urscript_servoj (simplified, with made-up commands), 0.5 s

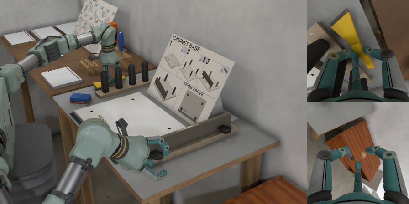R joints 62 75 -28 120 -123 92 -128, 503 -358 207, 71 28 -64, 62 -69 38, 46, tips 0 -31 147, 26 16 146, -26 15 146. L joints 95 59 -88 50 -132 117 56, 530 586 37, 2 0 -100, -24 97 0, 16, tips 0 21 145, 5 -12 142, -6 -12 142. Torso joints 263. Base. Camera 270 -1214 858, 22 86 -47, 96 -27 -3
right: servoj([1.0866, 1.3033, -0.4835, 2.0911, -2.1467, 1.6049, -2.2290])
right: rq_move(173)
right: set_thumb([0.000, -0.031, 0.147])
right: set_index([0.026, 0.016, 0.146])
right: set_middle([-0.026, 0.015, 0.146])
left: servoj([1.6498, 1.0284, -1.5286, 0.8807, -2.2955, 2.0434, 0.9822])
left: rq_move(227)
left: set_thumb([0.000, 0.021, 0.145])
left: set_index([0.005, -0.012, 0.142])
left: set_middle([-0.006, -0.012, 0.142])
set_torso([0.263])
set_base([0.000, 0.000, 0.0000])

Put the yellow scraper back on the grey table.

right: rq_move(172)
right: set_middle([-0.027, 0.016, 0.146])
left: servoj([1.6231, 1.0325, -1.5148, 0.8875, -2.2839, 2.0168, 0.9991])
left: rq_move(214)
left: set_thumb([0.000, 0.026, 0.146])
left: set_index([0.009, -0.014, 0.142])
left: set_middle([-0.010, -0.014, 0.142])
set_base([0.000, 0.000, 0.0002])
